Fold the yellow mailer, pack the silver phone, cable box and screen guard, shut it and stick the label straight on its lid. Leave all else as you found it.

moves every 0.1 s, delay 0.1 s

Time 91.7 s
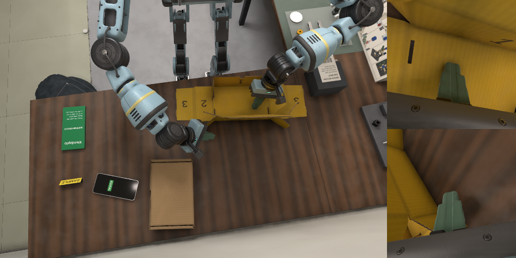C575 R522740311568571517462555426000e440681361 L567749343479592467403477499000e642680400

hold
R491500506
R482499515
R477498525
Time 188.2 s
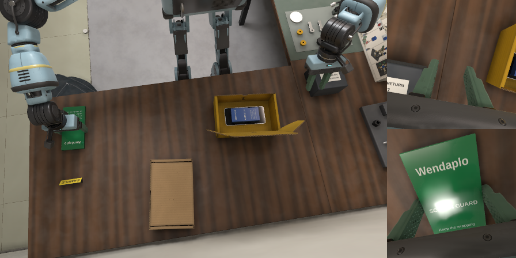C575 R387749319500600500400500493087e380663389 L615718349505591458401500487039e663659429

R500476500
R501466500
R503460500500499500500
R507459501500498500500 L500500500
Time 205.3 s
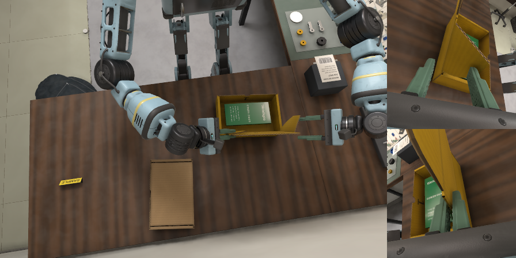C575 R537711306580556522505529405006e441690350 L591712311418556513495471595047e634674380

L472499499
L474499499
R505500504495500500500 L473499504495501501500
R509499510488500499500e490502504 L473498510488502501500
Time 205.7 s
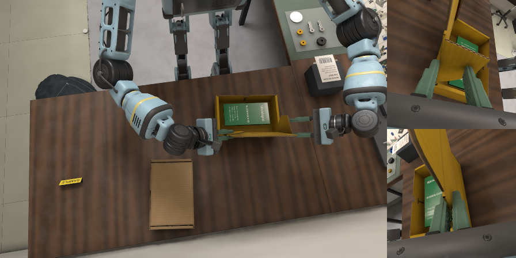C575 R535711306580557522505530405006e439690350 L583712311419558511492470595037e634676381

R512499516482500498500 L475498515483503502500
R514499519479500498500 L476499518480504502500e518508525
R515500520478500498500 L477500519478505502500e517507527
R515502520478499497500 L477501520477505502500
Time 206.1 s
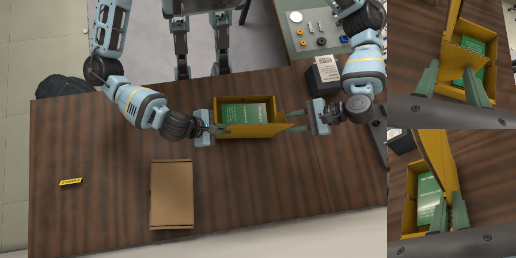C575 R533710310580560508505507400006e430691353 L581711315421561496489493599037e643677391

R515503520478499497500 L478502520477505502500
R515505520478499497500 L478504519478506502500
R515506519478499497500 L478506518478506501500
R515508519478499497500 L479508518478506501500
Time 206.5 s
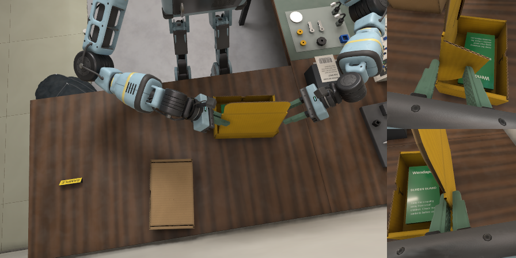C575 R532711317580558488505474404006e422694359 L580713322423559476490526596037e651679406

R515509517480499497500 L479508517480506501500
R515509515482498497500 L479508515482505501500
R516507511489498497500 L479506510488505501500e499507507
R516504507 L480504506495506501500
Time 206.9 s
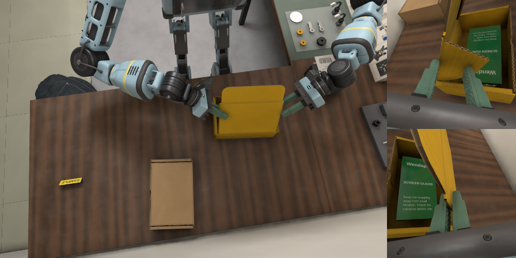C575 R532713323581551471505446416006e417699366 L580716328424551460492554584037e654681419

R516502504500498498500
hold
L480501503500506502503
L486501501
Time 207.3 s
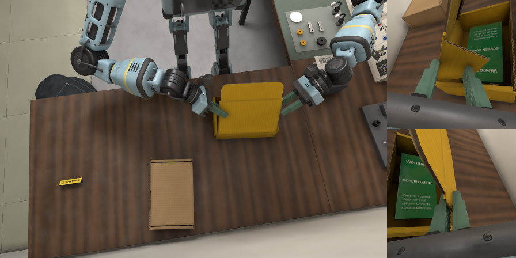C575 R532714324581550469504442418006e416700368 L580716329424549458492557581036e655680420

L494501498
L502500497500506501500
L510500497
L515496497501502499503
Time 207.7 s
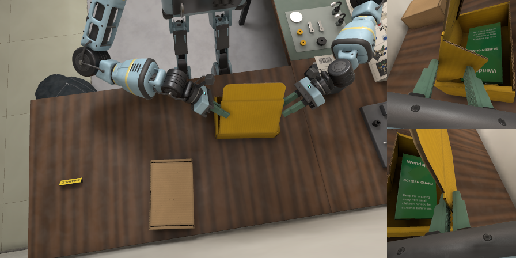C575 R534714324582549469504442418006e418700367 L582717328422549461494557582039e654681420

L519490498503499496506
L513481499508495492500
L502471499512490489500
L495465499515488487505
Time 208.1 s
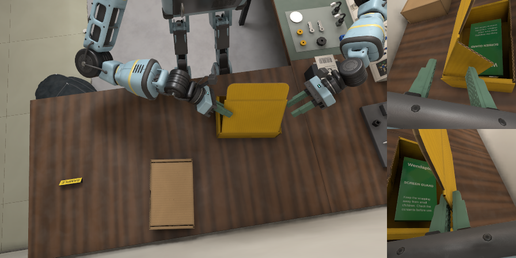C575 R536714325582549471505443418006e420701367 L588712327426555462496552585045e656677419

L493461500517486485500
L492462499516486485500
L494469499513488488500
L497479500509491492500
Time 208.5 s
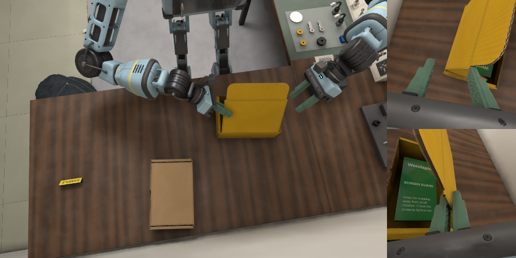C575 R536714325582549471505443418006e420701367 L585696327448577464487534593050e656667409

L499490500505495496500
hold
L500500500
hold
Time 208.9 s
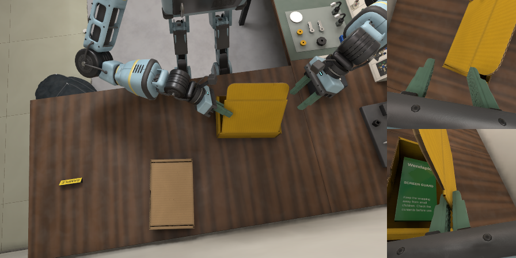C575 R536714325582549471505443418006e420701367 L585690327457584467481527594050e654664403

L497500500500501498500
L487500500502502494500e492495483
L474499501505502488500
L461499501508503481500
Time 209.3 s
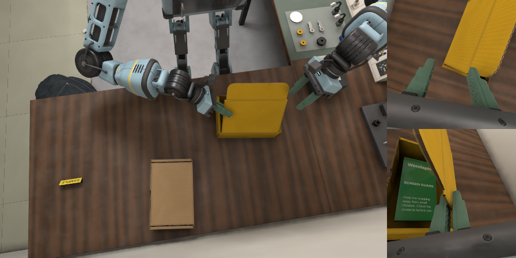C575 R536714325582549471505443418006e419701367 L582690327460586469483527595050e652663400

L453498501509504476500
L451498501509504475500
L453499503508503479500
L461502506505502487500e456487467
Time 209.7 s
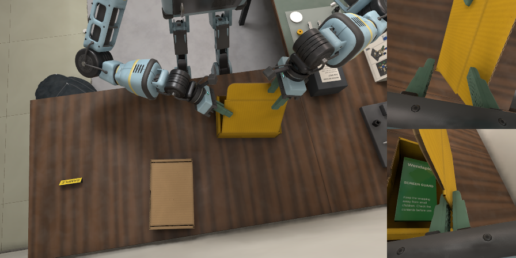C575 R536714325582549471505443418006e420701367 L564689327488598482496518598050e633658375

L471505509501501494500e475488483
L483510513e493491495
L491513515e502499501
L497517515
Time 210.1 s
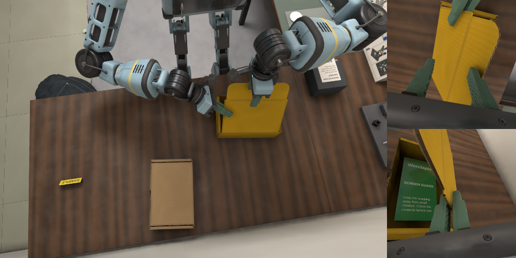C575 R536714325583548471505443418006e420701367 L550691331501599485499515599050e620652365

L498522513500500501505
L499525507499500501500
L499527503499500501507
L500527500498500500500
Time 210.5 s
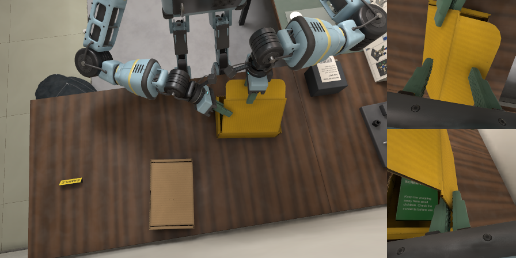C575 R536715325582549471506442419006e419701367 L550699336500599485499515599055e622656366

L500526498498500500489
L500524493496500501500
L500522487492500501478
L500517483489500500500
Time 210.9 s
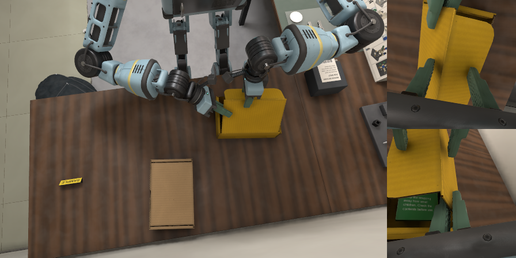C575 R536715325582549471506442419006e419701367 L550709335500598481499519598050e622662368

L500515485490500500490
L501510488493500500496
L501508494497500500500
L501504496499500500497
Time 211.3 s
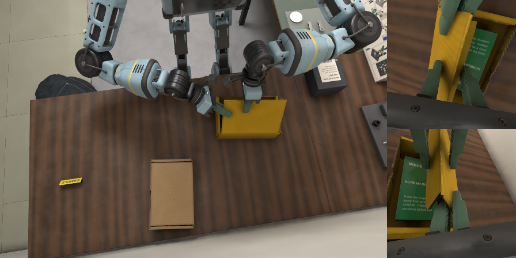C575 R536714325582549471505442418006e419701367 L549713329501595468499532595030e623664368

R501499501500500499500 L501502498
L501501499500500500490
hold
L500502500500500501504
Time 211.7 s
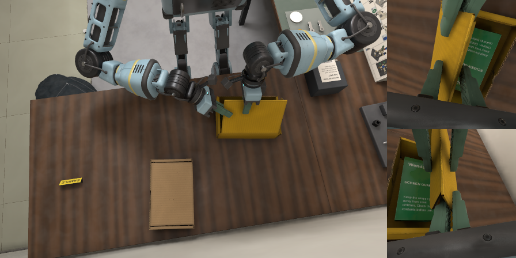C575 R536714325582549471505443418005e420701367 L550714328501594466500534594025e623665368

hold
hold
hold
L501498506505502500519
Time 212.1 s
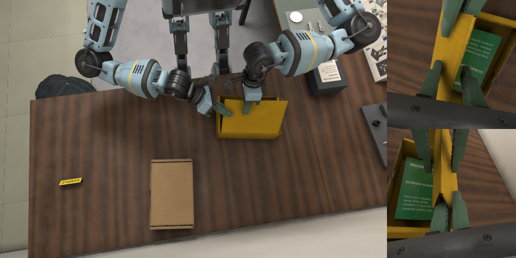C575 R536714325582549472505443418006e420701367 L550714328500594466499534594029e623665369

L501494512510503500531
L501488514511502500500
R500500500499501500514 L500486514510501500500
R500501501499503500500 L500490509507500499500
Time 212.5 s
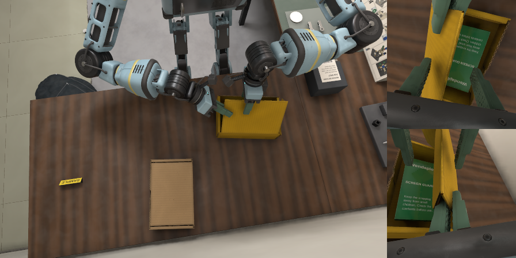C575 R536714325582549471505443418006e420701367 L550712332499597477502523597060e623663368

R500503502499505499531 Le499494498
R500504502500506500500 L500500501
R499504502500505500511
R489502502500503500500
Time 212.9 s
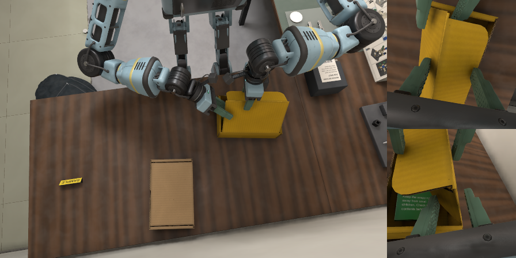C575 R536715326581548466500443418040e421704369 L550709335500599483502517598061e622661368

R477501501500502500497
R468499499
R467500498502500501489
R476503490509500504500
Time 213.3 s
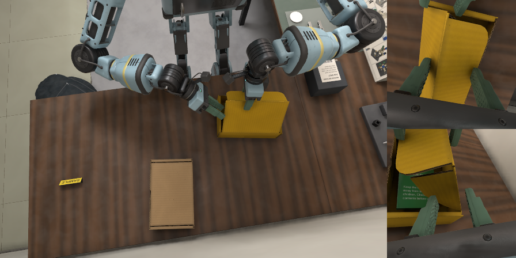C575 R528715326580548463497443418042e413702373 L550709335500599483502517598060e622661368

R487506481517502507489
R495508474524503510500
R500510471528503512478
R502509470529502513500
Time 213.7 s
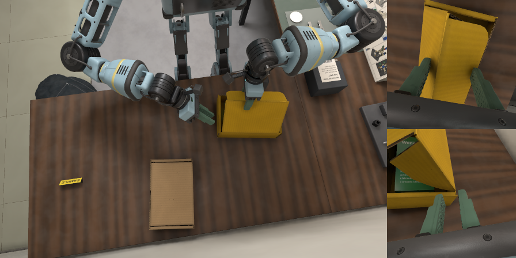C575 R520718319573563474500463407022e411694366 L550709335500599483502517598060e622661368

R502510472528502513500
R504511475525502512500
R507515480521502510500
R513521488514502507500
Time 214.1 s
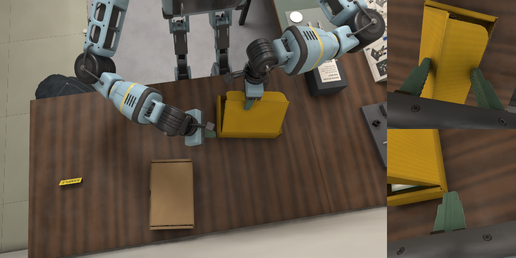C575 R521722307559580502500503400000e428688352 L550709335500599483502517598060e622661368

R518529495
R520532499501501501500
R519530502
R514521507
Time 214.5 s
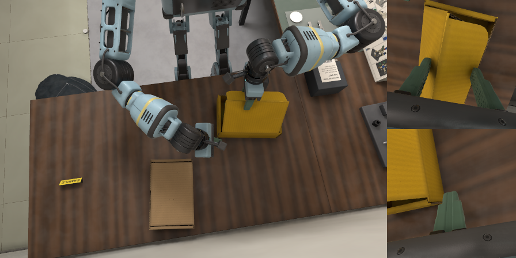C575 R528733303554583512498516401000e442689349 L550709335500599483502517598060e622661368

R508511511 L500501499499500500495
R503503510500500500500 L500504498
R500501507 L500508497497500500500
R500500503 L501513499493500500500
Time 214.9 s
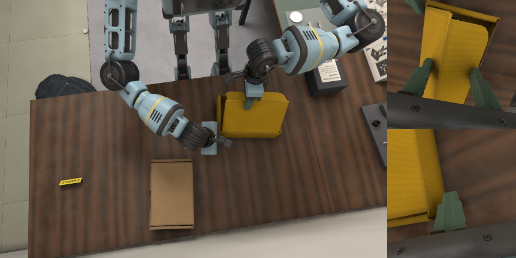C575 R533739307554583512497516401000e444692350 L550709334500598482502518598056e622661368

L501516502489500501500
L501519507485500501500
R500500500 L501521511482500500500
L500523511481500500500
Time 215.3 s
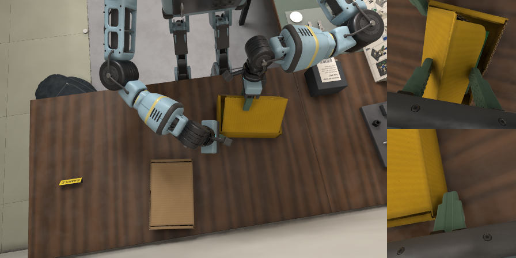C575 R533739308554583512497516401000e444693351 L550715335499594466502534594056e625665370

L500523509481500501490
L500521508486501501494
L500517507
L500512505504500500500
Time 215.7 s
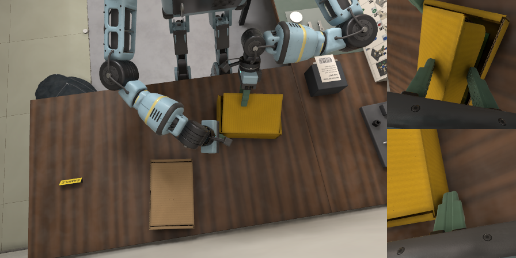C575 R533739308554583512497516401000e444693351 L550724340499582443502557582050e627674375

L500509504513500500503
L500506504518500499500
L500504505519500499507
L500504507518500500500e497492494
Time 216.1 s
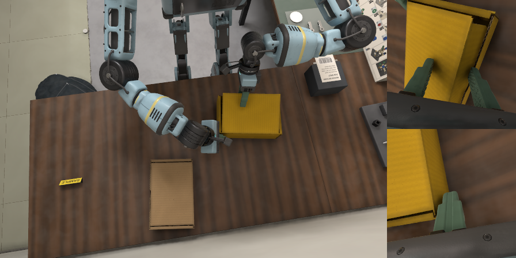C575 R533739308554583512497516401000e444693351 L550728342499590456502544590054e627674374

L500505507517500500503
L500509506513500500500
L500513504508500500500
L500513503505500500500
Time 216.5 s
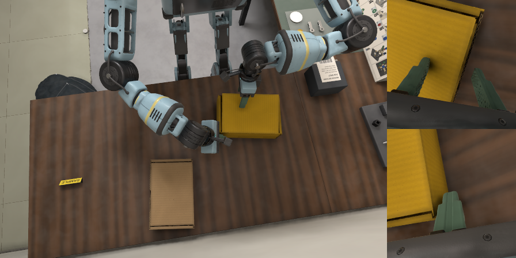C575 R533739308554583512498516401000e444693351 L550730344499597478502522597064e625672372

L500510502503500500500
L500507502502500500500
L500505501
hold
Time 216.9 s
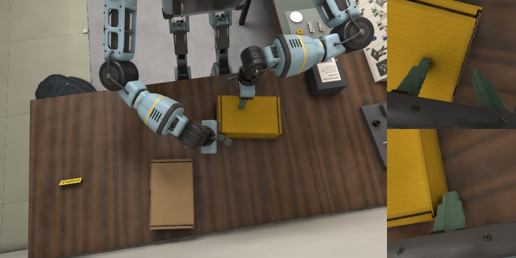C575 R533739308554583512497516401000e444693351 L550734345499599483502517598064e625674373

L500501500
hold
hold
R496494494 L500495500
R490486490e495489495 L502487501
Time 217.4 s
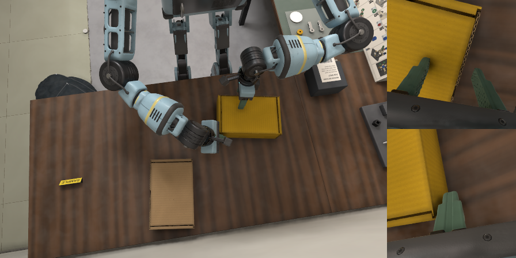C575 R532739308554583513498516401000e444693351 L550734345499599483502517599064e625674373

R484476491e486486495 L507477504
R479470496 L513471508
R476466498 L515470510
R476465498 L514471509
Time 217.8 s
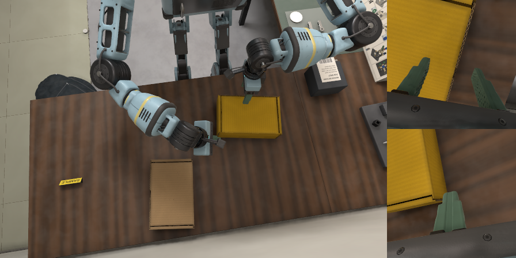C575 R525728305554583512497516401000e439688349 L554724348499599483502517599064e628670374

R480471499 L510479506
R485480499 L506488504
R492490499 L503495502
R498496500 L501498500
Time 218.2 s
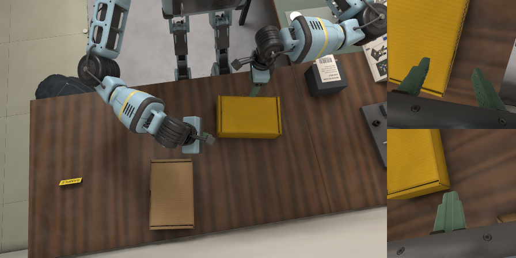C575 R517717304554583512497516401000e431683348 L558716350499599483502517599064e633665376

hold
hold
hold
B499497500
B498492501
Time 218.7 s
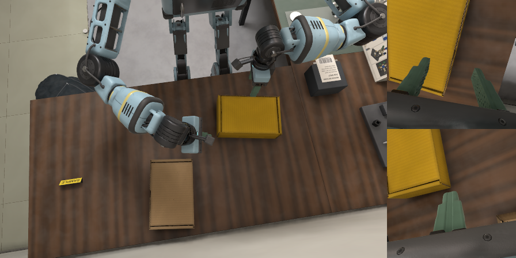C575 R517716304554583512497516401000e430683348 L558716350499599483502517599064e633665376

B497486502
B496481503
B495476503
B494472504
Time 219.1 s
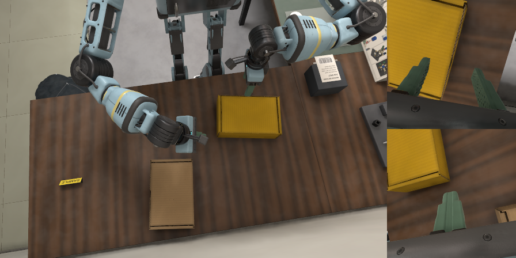C575 R511716305554583513498516401000e426683348 L552716351499599483502517599064e628665377

B493469504
B492466504
B491465505
B492464505
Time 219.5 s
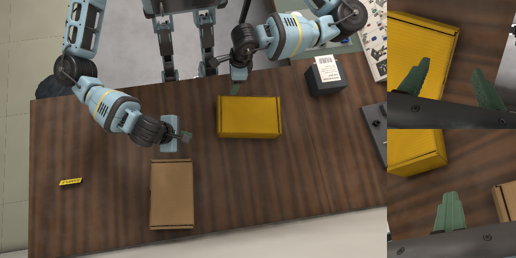C575 R498716306554583513499516401000e413683348 L538716352499599483501517599064e615665379

B492465505
B492466504
B493468504
B493470504
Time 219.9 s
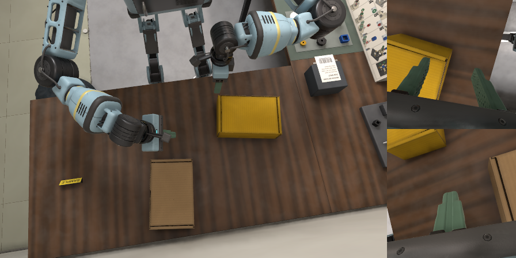C575 R485716307554583514501516401000e399683348 L524716354500599483499517599064e600665382

B494474504
B495479503
B496484502
B498490501
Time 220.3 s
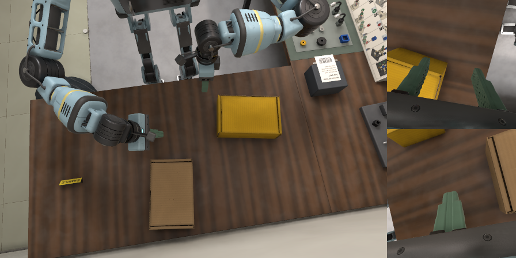C575 R475716307554583515502516401000e388683348 L514716355500599483498517599064e589665384

B499495501
hold
hold
hold
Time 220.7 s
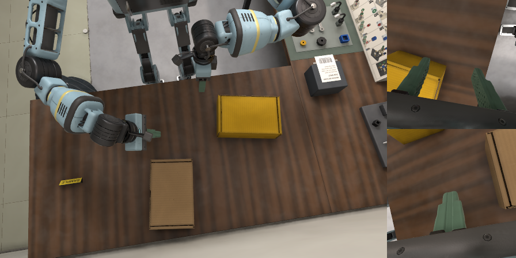C575 R473716307554583515502516401000e385683348 L512716355500599483498517599064e586665384

hold
L506499504501493501500
L515498508501485501493
L524497513502476502500
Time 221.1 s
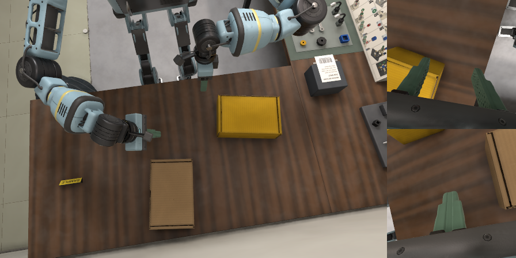C575 R473716307554583515502516401000e385683348 L514716356500599484491516598063e587665385

L530496517503469503495
L534496519504465504500
L535496520504464504495
L536496520503464503500
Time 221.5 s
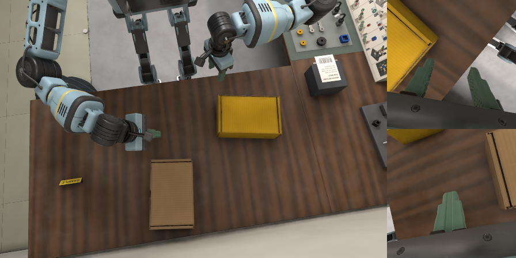C575 R473716307554583515502516401000e385683348 L527714363502599489446511584047e596665395

L536496520503464503495e524491539
L536496520504463504500e523487542
L535495520504463504493
L535496520504464504500
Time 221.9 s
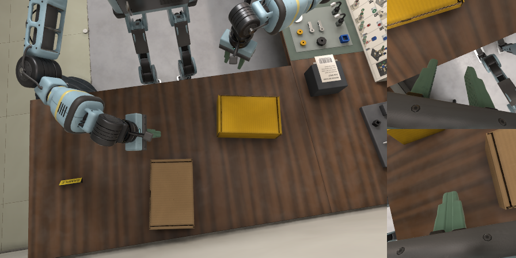C575 R473716307554583515502516401000e385683348 L543712372502600495410504543036e607661412

L535496520503464503500
L536496520502463503500
L536496520501464504500
L536496520499464504500
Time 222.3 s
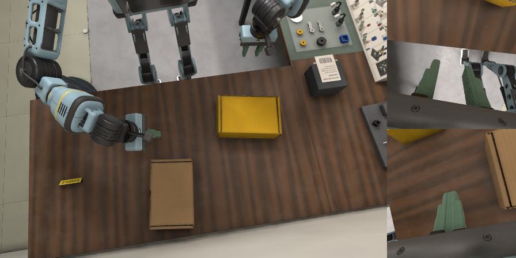C575 R473716307554583515502516401000e385683348 L559710381498600498401498489035e613656434

L535495519497464503496
L535495520497464503500
L536495520497464503500
L536496520496463503500e485481551
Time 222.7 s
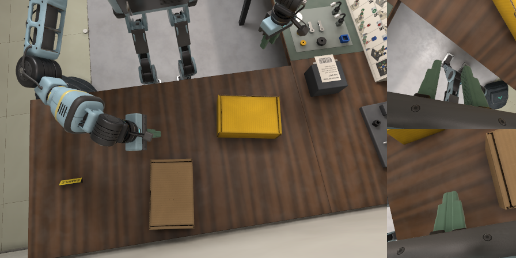C575 R473716307554583515502516401000e385683348 L574708390496600492421492439031e613646459

L535496520496464503495e483484548
L536496520496464503500e481486543
L536496520497464503500
L535496519497465503500
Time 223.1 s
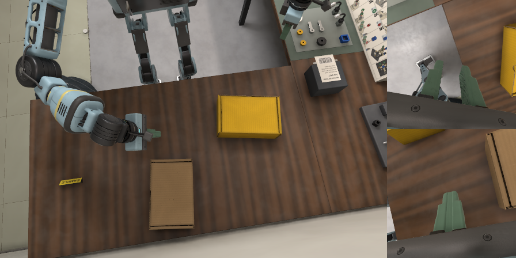C575 R473716307554583515502516401000e385683348 L589706399498599484465484407026e606638480

L533496518497467503500
L526497515497473502500
L518498511498481501500e490499514
L510499505499491501500
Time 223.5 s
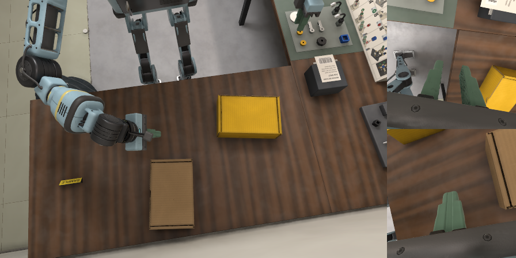C575 R473716307554583515502516401000e385683348 L602705406503598480510479403026e598633491

hold
L500500500500500500500
hold
L501500500
